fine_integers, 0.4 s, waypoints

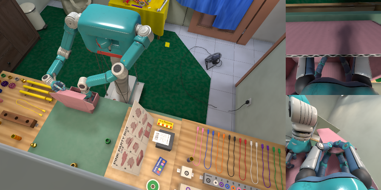R 505 -213 199, 35 90 24, 93 -30 -23, 1, tips 0 -7 123, 7 0 122, 0 7 123, -7 0 123. L 472 -89 21, 22 -1 -97, -66 73 -16, 53, tips 0 33 123, 33 0 123, 0 -33 123, -33 0 124. Base. Camera 933 481 1253, -45 -11 -88, -25 97 1
50541,-21338,19884,-13134,-6819,-14222,112,0,-725,12301,745,0,12233,0,727,12305,-675,0,12311,47247,-8936,2051,-10727,27301,-1382,5257,0,3278,12288,3329,0,12301,0,-3318,12319,-3333,0,12353,0,0,0

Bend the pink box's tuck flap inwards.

50998,-21446,18691,-12391,-7476,-15030,0,0,1186,10944,-1725,0,10254,-100,-1953,10160,1933,0,10307,47212,-8795,645,-10710,27205,-1462,5886,0,3885,12492,4401,0,12507,0,-3329,12313,-3344,0,12348,-22,-1,-1
